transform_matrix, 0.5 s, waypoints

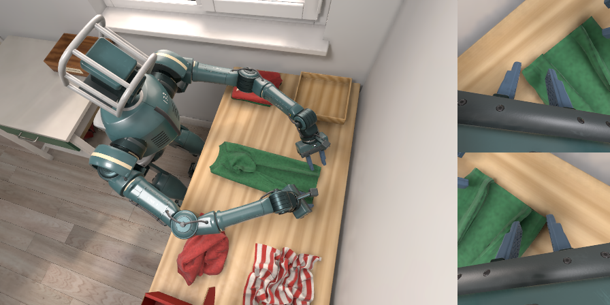R 685 -73 53, 39 38 -83, 73 -68 3, 39. L 692 80 55, 41 -38 -83, -77 -64 -9, 39. Base. Camera 634 -365 1045, -27 36 -89, 93 34 -14
right matrix: 0.560 0.729 0.394 0.685 0.619 -0.684 0.385 -0.073 0.550 0.029 -0.834 0.053; gripper: 0.039
left matrix: 0.495 -0.766 0.410 0.692 -0.671 -0.637 -0.379 0.080 0.551 -0.088 -0.830 0.055; gripper: 0.039
base: 0.000 0.000 0.000

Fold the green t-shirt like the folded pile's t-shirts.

right matrix: 0.601 0.687 0.408 0.691 0.567 -0.727 0.388 -0.069 0.563 -0.002 -0.827 0.039
left matrix: 0.552 -0.730 0.403 0.695 -0.605 -0.683 -0.409 0.079 0.574 -0.018 -0.818 0.044
